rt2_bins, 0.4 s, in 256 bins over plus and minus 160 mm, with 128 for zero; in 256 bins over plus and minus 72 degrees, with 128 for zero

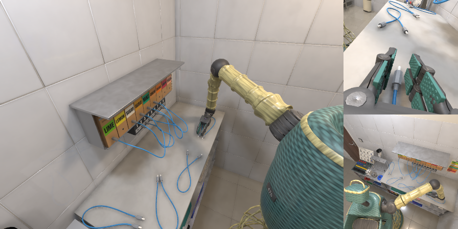R 394 -697 43, 39 84 -38, 91 -43 -1, 27. Base. Camera 501 318 919, 10 -81 -57, -99 -10 -2

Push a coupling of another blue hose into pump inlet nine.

0 126 121 128 128 128 128 193 128 128 128
